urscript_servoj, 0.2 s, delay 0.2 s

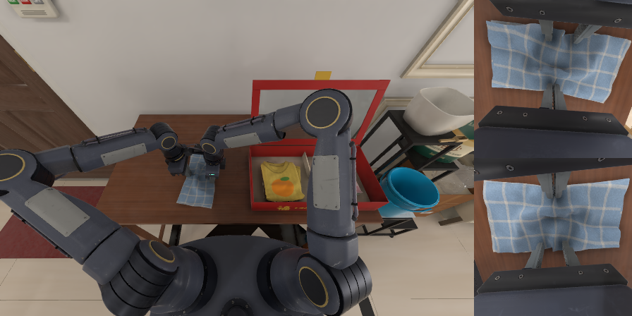R joints -18 57 30 94 -46 52 -18, 409 100 17, 0 13 -99, 100 0 0, 38. L joints 50 52 69 113 -67 70 -40, 419 201 21, 0 -12 -99, -100 0 0, 2. Torso joints 426. Base. Head 0 54. Camera 46 2 650, 58 0 -81, 0 -100 0
servoj([-0.3068, 0.9906, 0.5153, 1.6429, -0.8048, 0.9077, -0.3183]) # right
rq_move(168) # right
servoj([0.8767, 0.9071, 1.2055, 1.9661, -1.1773, 1.2206, -0.6948]) # left
rq_move(250) # left
set_torso([0.426])
set_base([0.000, 0.000, 0.0000])
set_head([0.0011, 0.9479])

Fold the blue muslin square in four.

servoj([-0.3079, 1.0003, 0.5082, 1.6451, -0.8121, 0.8958, -0.3137]) # right
servoj([0.8765, 0.9075, 1.2053, 1.9653, -1.1772, 1.2209, -0.6955]) # left
rq_move(255) # left
set_head([0.0025, 0.9485])
